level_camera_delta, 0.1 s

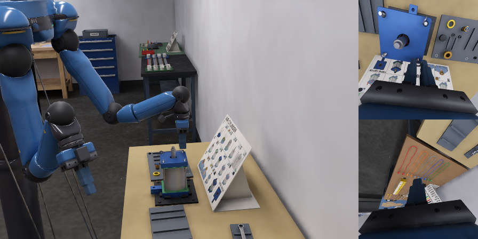R -260 510 929, 36 86 -37, 72 0 70, 0. L -7 638 1535, 0 100 0, -9 0 100, 14. Base. Camera 843, -1 32 95, 100 3 0

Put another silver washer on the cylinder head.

R500500500500500500501 L500504500500500500497 B500500500
